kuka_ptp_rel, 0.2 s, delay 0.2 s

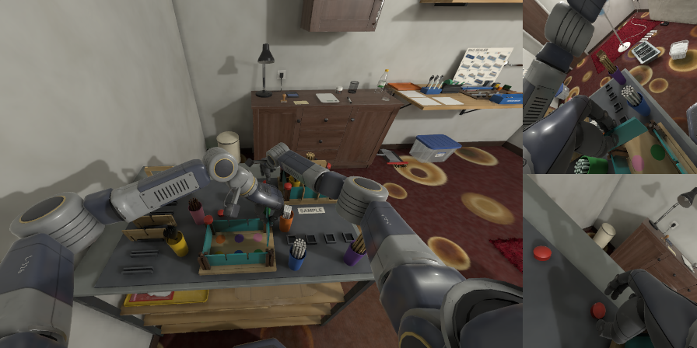R joints 12 73 -82 34 58 -46 26, 739 -137 53, 0 -1 -100, 100 6 0, 44, tips 15 17 124, 24 76 125, 6 76 125, -10 40 66, -21 39 59. L joints 16 81 -84 86 99 -63 -31, 427 -87 177, 0 -1 -100, 11 99 -1, 0, tips 15 -37 124, 24 -51 126, 7 -52 125, -10 -42 56, -22 -42 51. Torso joints 599. Base. Camera 118 -14 646, 73 -12 -67, -16 -99 0

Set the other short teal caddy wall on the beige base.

R: PTP_REL {A1 -0.13, A2 -0.42, A3 0.17, A4 -0.44, A5 0.06, A6 0.55, A7 -0.26}
R: GRIP(43.2)
L: PTP_REL {A1 0.08, A2 -0.26, A3 -0.07, A4 -0.01, A5 -0.12, A6 0.30, A7 0.41}
L: SET_thumb({thumb_x 1.2, thumb_y -1.3, thumb_z -0.4})
L: SET_ring({ring_x 0.4, ring_y -1.1, ring_z -0.6})
